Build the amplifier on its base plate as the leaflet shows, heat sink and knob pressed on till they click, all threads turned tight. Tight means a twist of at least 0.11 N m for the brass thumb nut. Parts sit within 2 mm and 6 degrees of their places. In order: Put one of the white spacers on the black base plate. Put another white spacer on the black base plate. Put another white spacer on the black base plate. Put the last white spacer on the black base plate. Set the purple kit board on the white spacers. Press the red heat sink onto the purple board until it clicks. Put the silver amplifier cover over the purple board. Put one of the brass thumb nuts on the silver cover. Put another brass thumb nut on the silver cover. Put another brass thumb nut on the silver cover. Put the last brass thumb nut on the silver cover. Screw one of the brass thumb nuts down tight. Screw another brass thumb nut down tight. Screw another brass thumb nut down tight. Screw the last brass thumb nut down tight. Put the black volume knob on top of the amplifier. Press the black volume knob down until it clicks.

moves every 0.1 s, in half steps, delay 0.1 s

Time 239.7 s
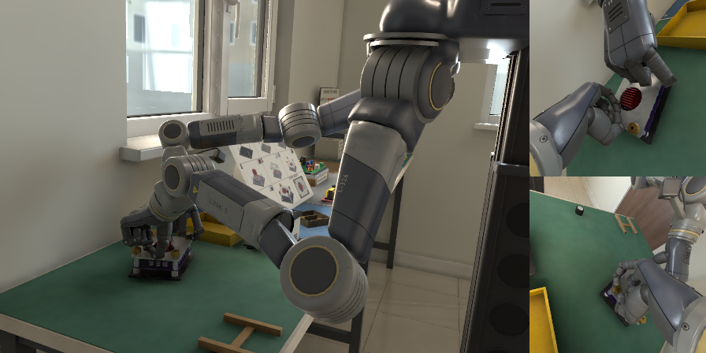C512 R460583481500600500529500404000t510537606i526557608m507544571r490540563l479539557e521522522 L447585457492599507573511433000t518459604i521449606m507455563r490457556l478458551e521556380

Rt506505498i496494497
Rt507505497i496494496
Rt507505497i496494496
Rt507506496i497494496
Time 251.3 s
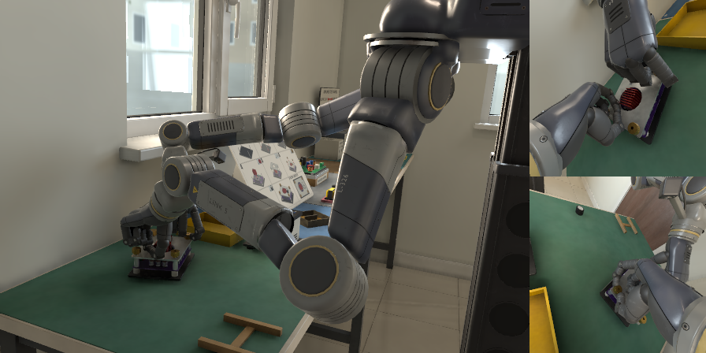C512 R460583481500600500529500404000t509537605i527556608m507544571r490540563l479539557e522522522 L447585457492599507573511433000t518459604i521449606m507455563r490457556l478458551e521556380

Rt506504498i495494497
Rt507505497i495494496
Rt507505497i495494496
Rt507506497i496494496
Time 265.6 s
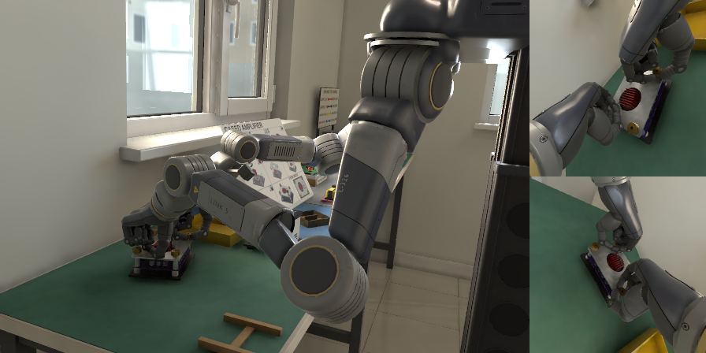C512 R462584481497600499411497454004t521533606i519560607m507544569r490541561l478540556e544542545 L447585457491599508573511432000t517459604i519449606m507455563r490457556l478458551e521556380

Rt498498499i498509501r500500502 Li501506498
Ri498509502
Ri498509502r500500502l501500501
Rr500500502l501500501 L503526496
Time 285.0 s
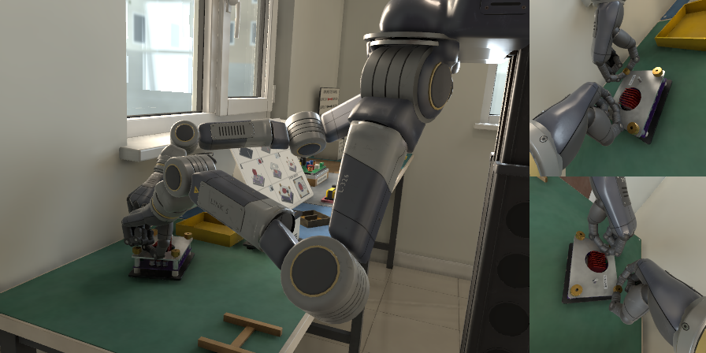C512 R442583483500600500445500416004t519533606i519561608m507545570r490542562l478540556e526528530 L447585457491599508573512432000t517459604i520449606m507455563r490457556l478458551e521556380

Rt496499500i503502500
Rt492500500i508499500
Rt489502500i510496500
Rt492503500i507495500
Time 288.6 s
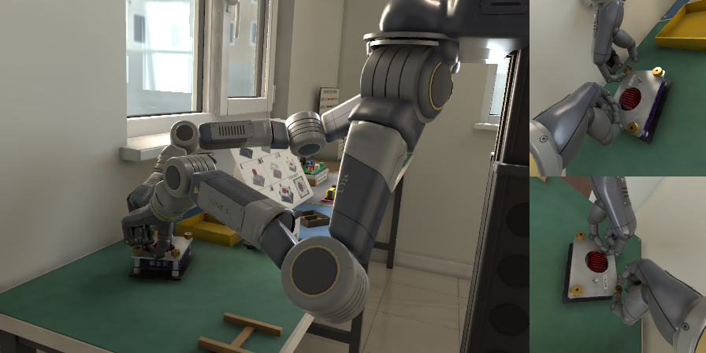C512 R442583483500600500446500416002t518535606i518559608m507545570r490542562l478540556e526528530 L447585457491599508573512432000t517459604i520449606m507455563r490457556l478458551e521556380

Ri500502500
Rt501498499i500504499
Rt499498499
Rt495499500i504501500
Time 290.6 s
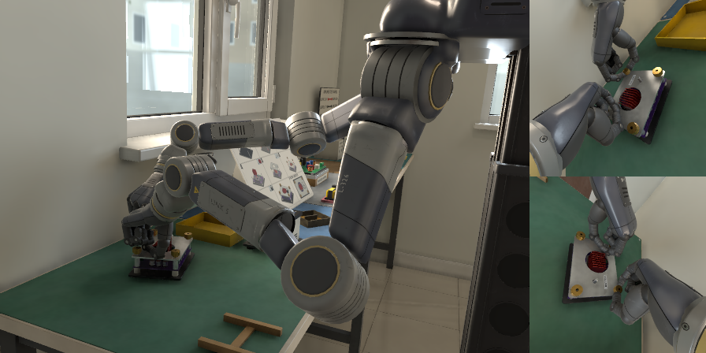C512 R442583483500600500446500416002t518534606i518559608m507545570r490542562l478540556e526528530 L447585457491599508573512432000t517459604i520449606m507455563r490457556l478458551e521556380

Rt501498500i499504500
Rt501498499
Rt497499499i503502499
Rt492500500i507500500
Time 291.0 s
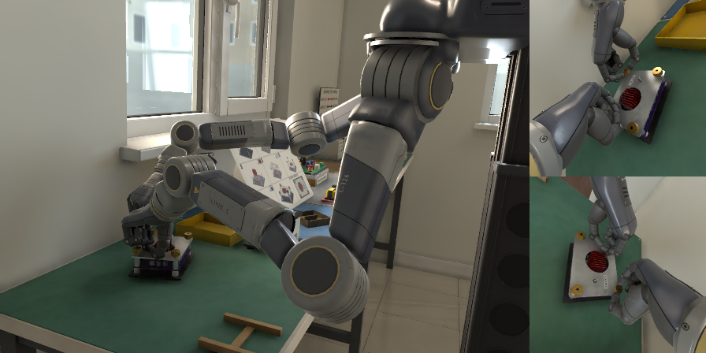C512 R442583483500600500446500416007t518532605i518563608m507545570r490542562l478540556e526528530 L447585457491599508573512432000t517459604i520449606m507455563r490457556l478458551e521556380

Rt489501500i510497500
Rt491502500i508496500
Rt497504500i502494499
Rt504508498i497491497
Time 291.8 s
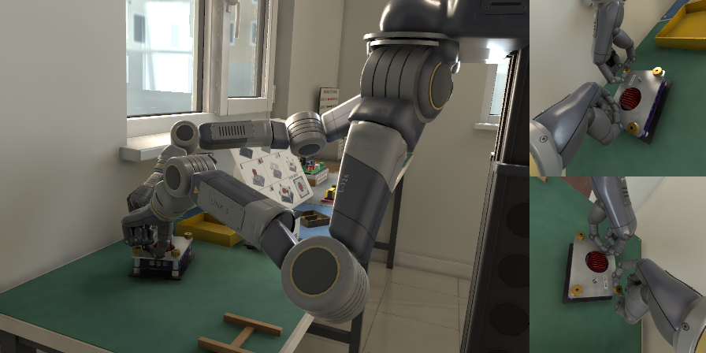C512 R442583483500600500445500416000t511538605i527556607m507545570r490542562l478540556e526528530 L447585457491599508573512432000t517459604i520449606m507455563r490457556l478458551e521556380

Rt507508496
Rt507509495i497491495
Rt508510494
hold
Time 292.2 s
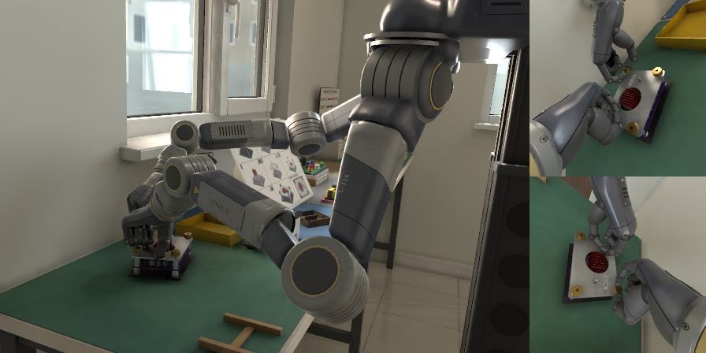C512 R442583483500600500446500416002t514535606i521558608m507545570r491542562l478540556e526528530 L447585457491599508573512432000t517459604i520449606m507455563r490457556l478458551e521556380

Rt507511494
Ri499490494
Rt502499499i497500499
Rt502498499i498503499
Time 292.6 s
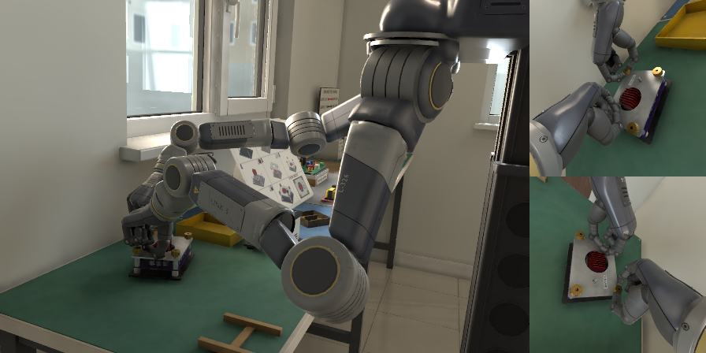C512 R442583483500600500446500416003t518534606i519559608m507545570r490542562l478540556e526528530 L447585457491599508573512432000t517459604i520449606m507455563r490457556l478458551e521556380

Rt501498499i499504499
Rt499498500i501503500
Rt494500500i505501500
Rt490501500i509498500
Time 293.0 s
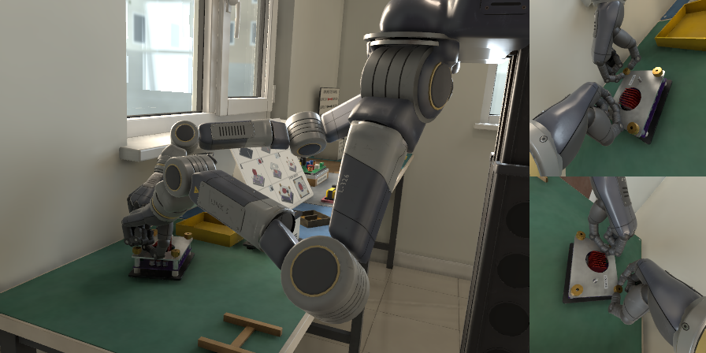C512 R442583483500600500445500416007t517532605i520563608m507545570r491542562l478540556e526528530 L447585457491599508573512432000t517459604i520449606m507455563r490457556l478458551e521556380

Rt490502500i510496500
Rt494503500i505495500
Rt501507499i499492498
Rt506511497i494489496
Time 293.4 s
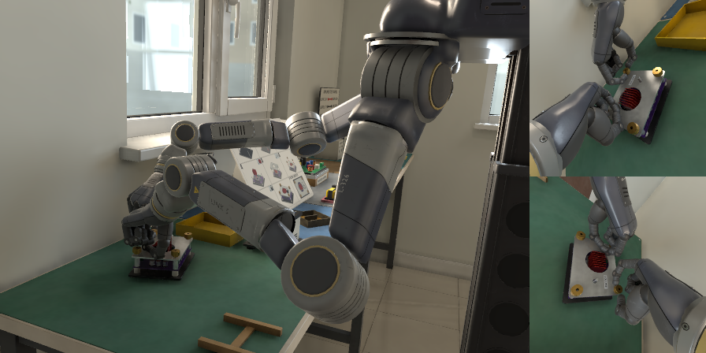C512 R442583483500600500446500416000t508536605i528557607m507545570r490542562l478540556e526528530 L447585457491599508573512432000t517459604i520449606m507455563r490457556l478458551e521556380

Rt508511496i494489495
Rt508507497i495491495
Ri494492495
Rt508507496
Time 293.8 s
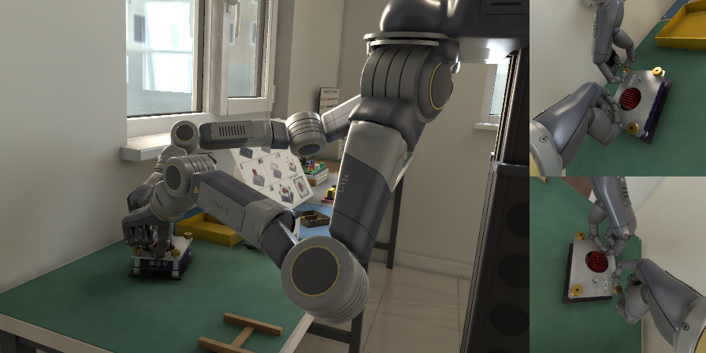C512 R442583483500600500445500416000t511537606i527556608m507545570r490542562l478540556e526528530 L447585457491599508573512432000t517459604i520449606m507455563r490457556l478458551e521556380

hold
Rt508509495i497491495
Rt508510494
Ri498491494
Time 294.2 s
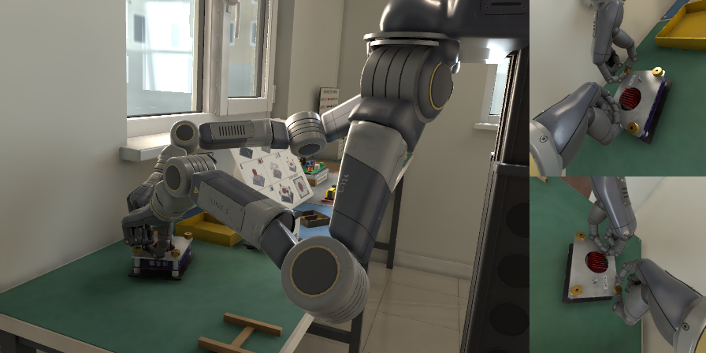C512 R442583483500600500446500416002t515535606i522558608m507545570r490542562l478540556e526528530 L447585457491599508573512432000t517459604i520449606m507455563r490457556l478458551e521556380

Rt506511494i498490494
Rt506511494
Rt502499499i498502499
Rt501497499i499504499
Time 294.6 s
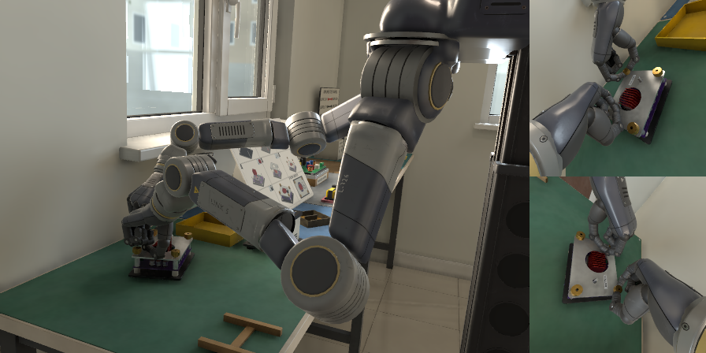C512 R442583483500600500446500416003t519534606i518560608m507545570r490542562l478540556e526528530 L447585457491599508573512432000t517459604i520449606m507455563r490457556l478458551e521556380

Rt499498500i500504500
Rt496499500i504502500
Rt492501500i508499500
Rt490502500i510496500
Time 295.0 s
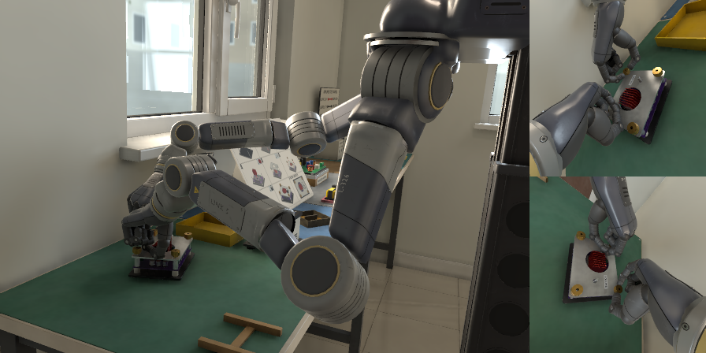C512 R442583483500600500446500416007t515532605i522563608m507545570r490542562l478540556e526528530 L447585457491599508573512432000t517459604i520449606m507455563r490457556l478458551e521556380

Rt492503500i507495500
Rt498505500i501494499
Rt504509498i495491497
Rt507511496i493489495
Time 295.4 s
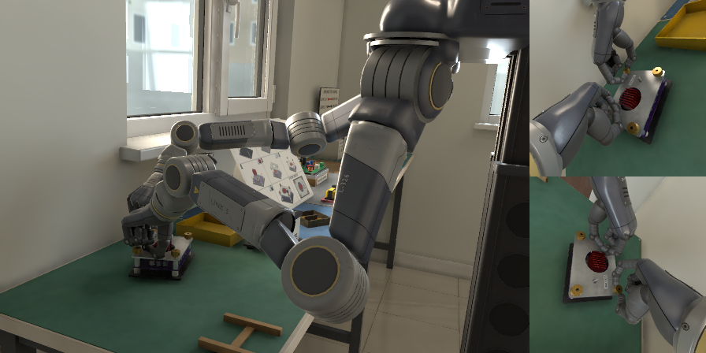C512 R442583483500600500446500416000t508536605i528557607m507545570r490542562l478540556e526528530 L447585457491599508573512432000t517459604i520449606m507455563r490457556l478458551e521556380

Rt508508497
Ri496491495
Rt508507496
R500502500t508508495i496491494
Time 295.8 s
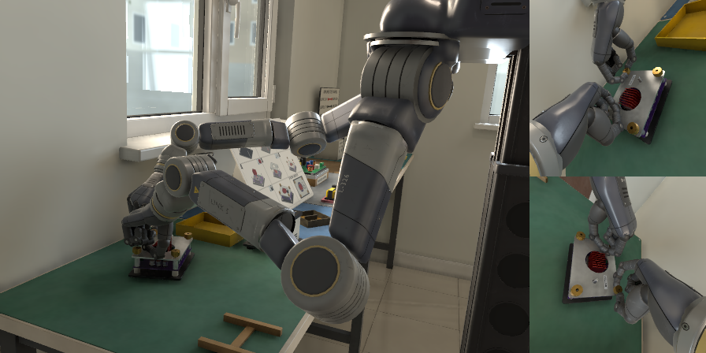C512 R442583483500600500445500416000t511537606i527556608m507545570r491542562l478540556e526528530 L447585457491599508573512432000t517459604i520449606m507455563r490457556l478458551e521556380

hold
Rt508509494i494491494
Rt508509494
Rt508510494i497490494
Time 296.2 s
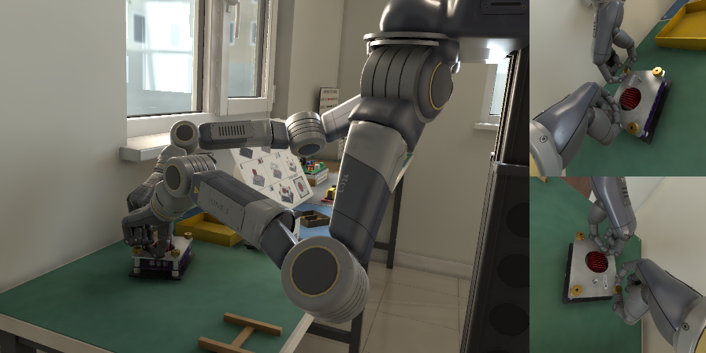C512 R442583483500600500446500416002t515535606i519558608m507545570r490542562l478540556e526528530 L447585457491599508573512432000t517459604i520449606m507455563r490457556l478458551e521556380

Ri501490495
Rt501499500i500501500
Rt501498499i500504499
Rt501498499i500504499
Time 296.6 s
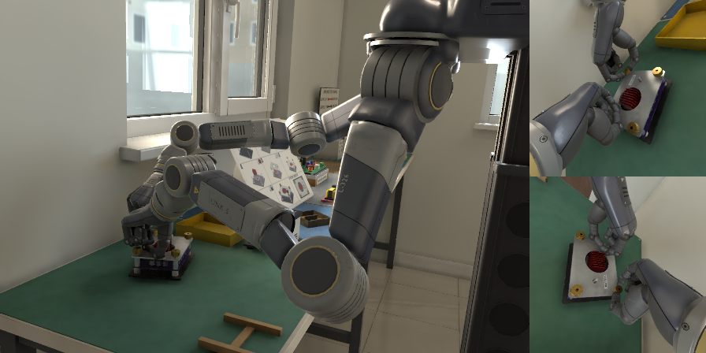C512 R442583483500600500446500416004t519533606i518560608m507545570r490542562l478540556e526528530 L447585457491599508573512432000t517459604i520449606m507455563r490457556l478458551e521556380

Rt498499499i502502499
Rt493500500i506500500
Rt489501500i509498500
Rt490502500i508496500
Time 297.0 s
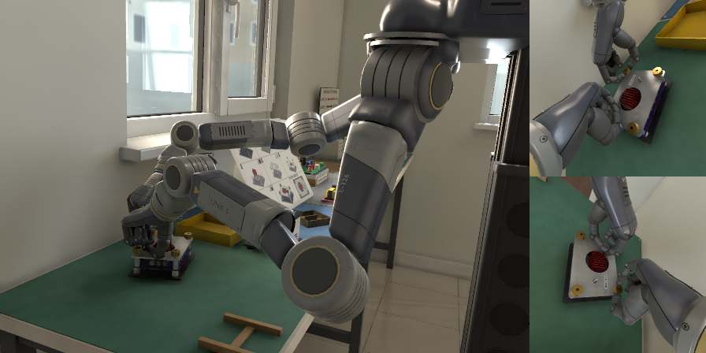C512 R442583483500600500446500416006t512532605i524562607m507545570r490542562l478540556e526528530 L447585457491599508573512432000t517459604i520449606m507455563r490457556l478458551e521556380

Rt496504500i504495500
Rt503508499i498492498
Rt507511497i494489496
Rt508508497i494490495
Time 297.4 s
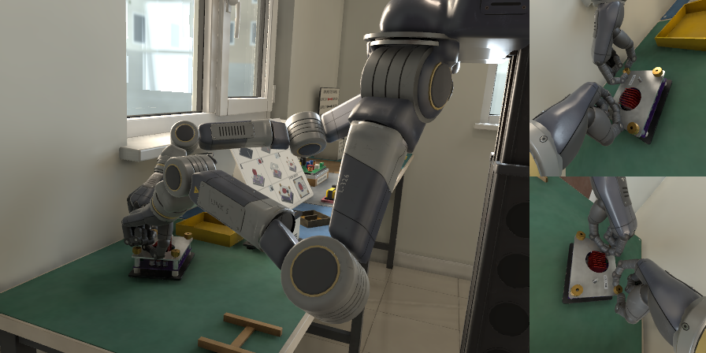C512 R442583483500600500446500416000t510538605i527556607m507545570r491542562l478540556e526528530 L447585457491599508573512432000t517459604i520449606m507455563r490457556l478458551e521556380

hold
Rt507507496
Rt508508496
Rt508508495
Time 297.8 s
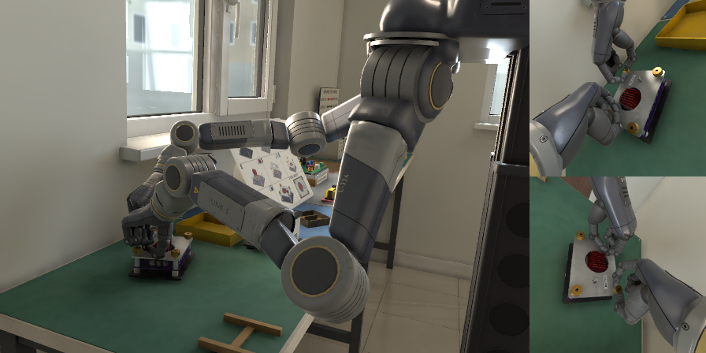C512 R442583483500600500445500416000t512537606i527556607m507545570r490542562l478540556e526528530 L447585457491599508573512432000t517459604i520449606m507455563r490457556l478458551e521556380

Ri494492495
Rt508509495
hold
Rt507511494
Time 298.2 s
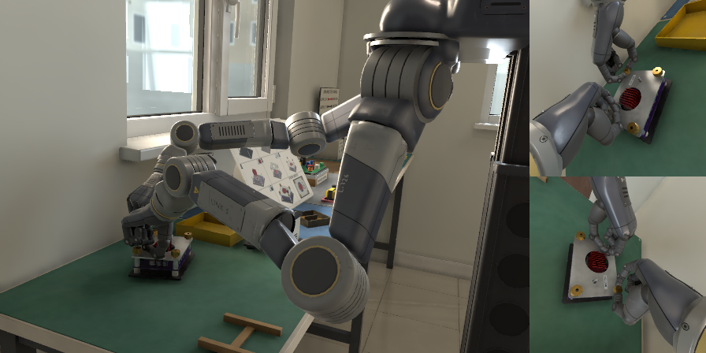C512 R442583483500600500446500416002t515535606i521558608m507545570r490542562l478540556e526528530 L447585457491599508573512432000t517459604i520449606m507455563r490457556l478458551e521556380

Rt503499499i498500499
Ri498502499
Rt501498499i498504499
Rt500498499i501503500
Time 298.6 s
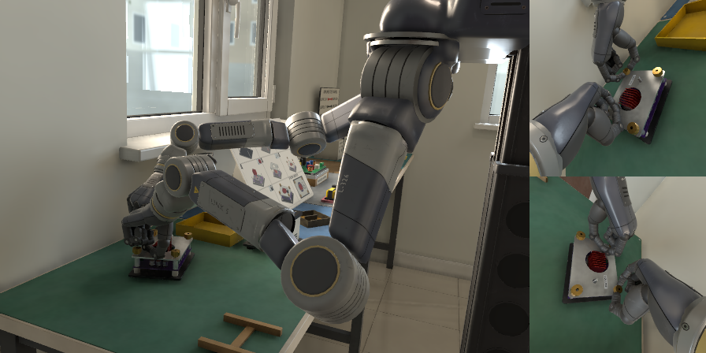C512 R442583483500600500446500416005t519533606i518562607m507545570r490542562l478540556e526528530 L447585457491599508573512432000t517459604i520449606m507455563r490457556l478458551e521556380

Rt496499500i505501500
Rt491501500i508499500
Rt489502500i509496500
Rt493503500i506495500
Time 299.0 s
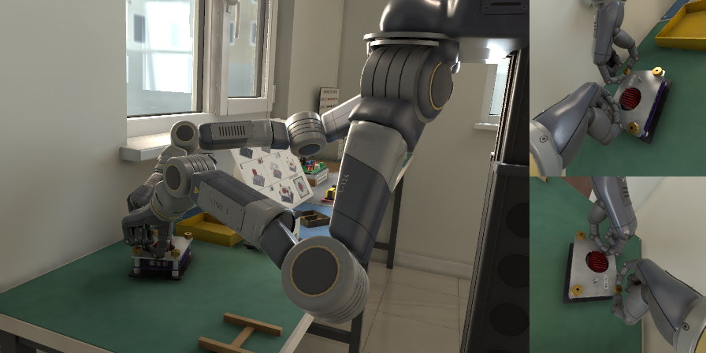C512 R442583483500600500446500416005t510533605i526561608m507545570r490542562l478540556e526528530 L447585457491599508573512432000t517459604i520449606m507455563r490457556l478458551e521556380

Rt500506499i500493498
Rt506510497i495490496
Rt507511496i493489495
Rt507508498i494491496
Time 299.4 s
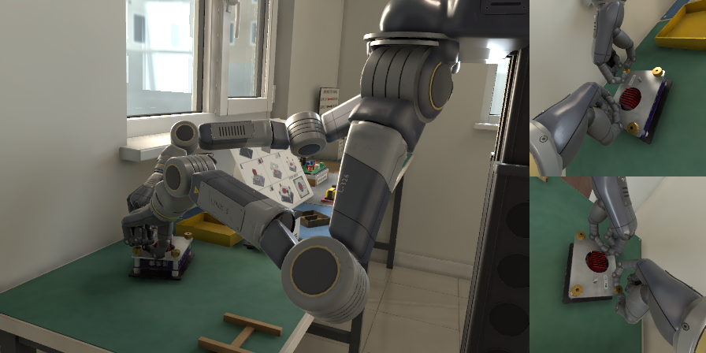C512 R442583483500600500445500416000t510538605i526556607m507545570r490542562l478540556e526528530 L447585457491599508573512432000t517459604i520449606m507455563r490457556l478458551e521556380

Rt507507497
Rt508508496i497492495
Rt508508495
Rt508509494i497491494
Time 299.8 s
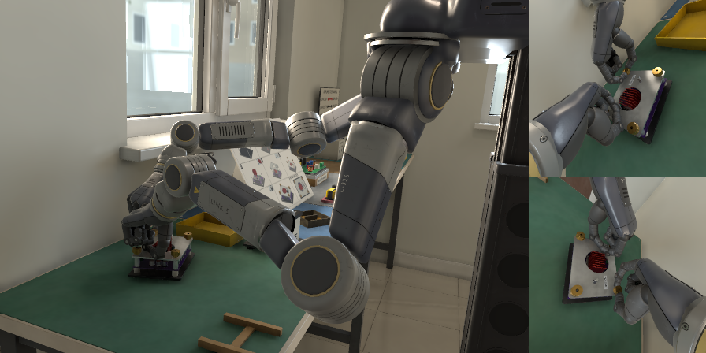C512 R442583483500600500446500416000t512536606i524557608m507545570r490542562l478540556e526528530 L447585457491599508573512432000t517459604i520449606m507455563r490457556l478458551e521556380

Rt508509494
Ri496490494
Rt506510494
Rt506511495i500490495
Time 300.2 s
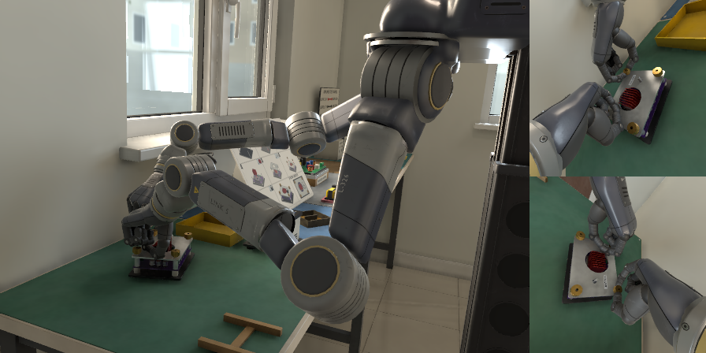C512 R442583483500600500446500416002t518535606i518559608m507545570r490542562l478540556e526528530 L447585457491599508573512432000t517459604i520449606m507455563r490457556l478458551e521556380

Rt501499500i500501500
Rt501498500i500504500
Rt500498499i499504499
Rt497499499i502502499
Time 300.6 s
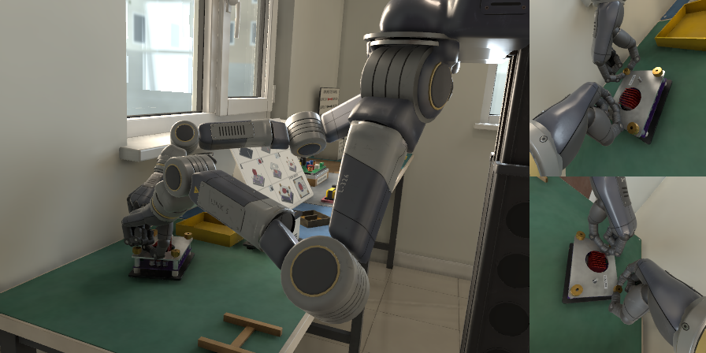C512 R442583483500600500446500416006t519532606i518562608m507545570r491542562l478540556e526528530 L447585457491599508573512432000t517459604i520449606m507455563r490457556l478458551e521556380

Rt493500500i507500500
Rt490502500i510497500
Rt491502500i508496500
Rt496504499i502494499
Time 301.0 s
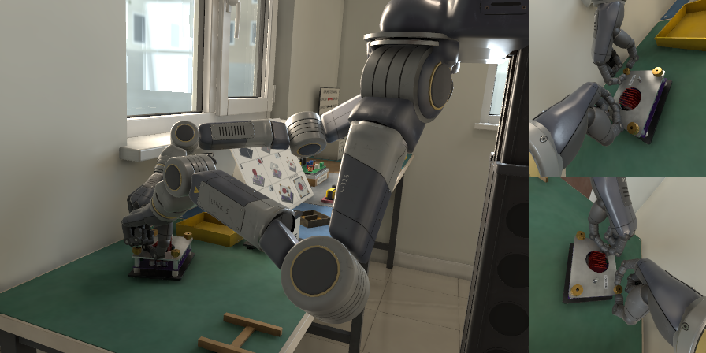C512 R442583483500600500446500416004t509534605i528560607m507545570r490542562l478540556e526528530 L447585457491599508573512432000t517459604i520449606m507455563r490457556l478458551e521556380

Rt503508498i496491497
Rt507511497i493489496
Rt508508498
hold
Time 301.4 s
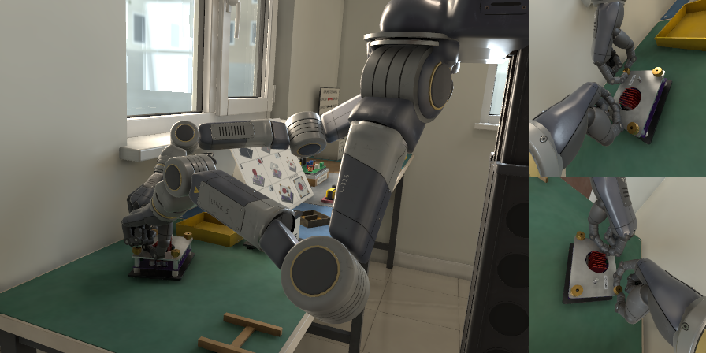C512 R442583483500600500446500416000t509537606i525556608m507545570r490542562l478540556e526528530 L447585457491599508573512432000t517459604i520449606m507455563r490457556l478458551e521556380

R500502502t508508496i498492495
Ri498491495
Rt508509495i497491494
Rt508509495
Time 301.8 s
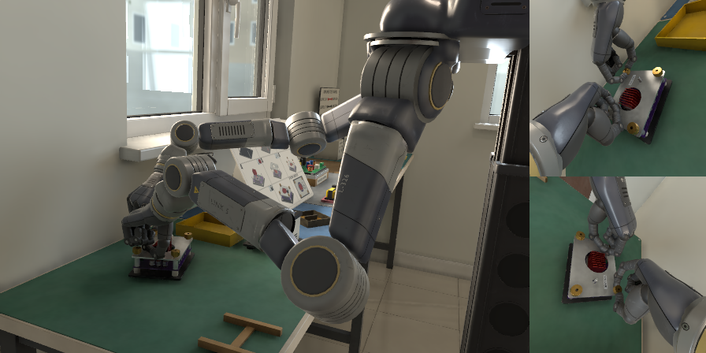C512 R442583483500600500445500416000t513536606i525557608m507545570r490542562l478540556e526528530 L447585457491599508573512432000t517459604i520449606m507455563r490457556l478458551e521556380

Rt508509494i496491494
Rt507510494
hold
Rt502499500i498500500
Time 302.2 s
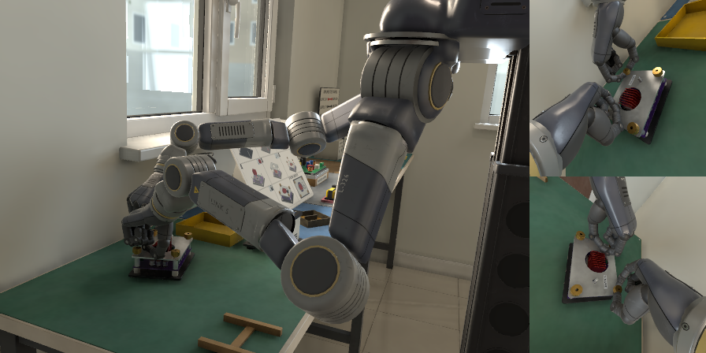C512 R442583483500600500445500416002t517535606i520559608m507545570r490542562l478540556e526528530 L447585457491599508573512432000t517459604i520449606m507455563r490457556l478458551e521556380

Rt502498499i499503499
Rt502498499i499504499
Rt499498499i501503499
Rt494499500i505501500
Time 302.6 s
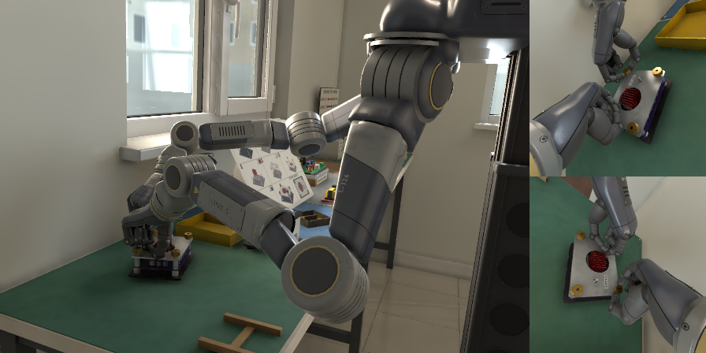C512 R442584483500600500446500416006t519532605i518563607m507545570r490542562l478540556e526528530 L447585457491599508573512432000t517459604i520449606m507455563r490457556l478458551e521556380

Rt490501500i509498500
Rt489503500i509496500
Rt494504500i505495500
Rt501507499i499492498
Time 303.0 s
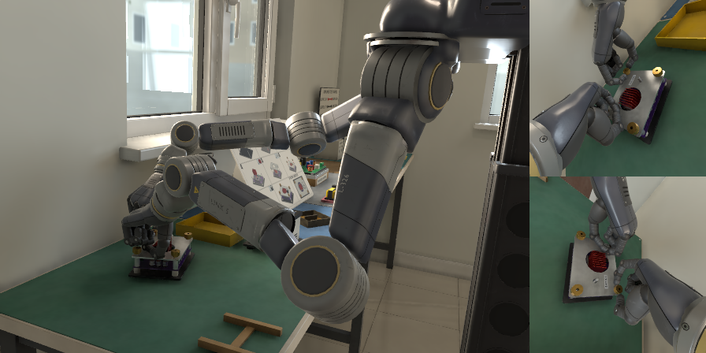C512 R442584483500600500446500416003t507534605i529560607m507545570r490542562l478540556e526528530 L447585457491599508573512432000t517459604i520449606m507455563r490457556l478458551e521556380

Rt506510497i494489496
Rt507511496i493489495
Rt508507498i495491496
Rt508507497i496492496
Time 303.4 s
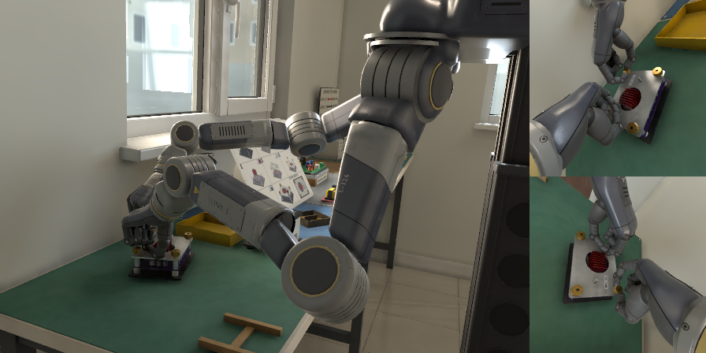C512 R442583483500600500446500416000t510538606i525556608m507545570r490542562l478540556e526528530 L447585457491599508573512432000t517459604i520449606m507455563r490457556l478458551e521556380

Rt508507496i496492495
Rt508508495i495491494
Ri496491494
Rt508510494
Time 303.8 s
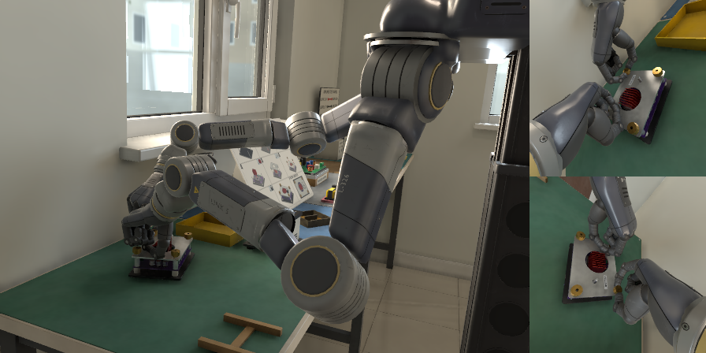C512 R442583483500600500446500416001t513535606i522558608m507545570r491542562l478540556e526528530 L447585457491599508573512432000t517459604i520449606m507455563r490457556l478458551e521556380

hold
hold
Rt505511494
Rt502499499i498502499
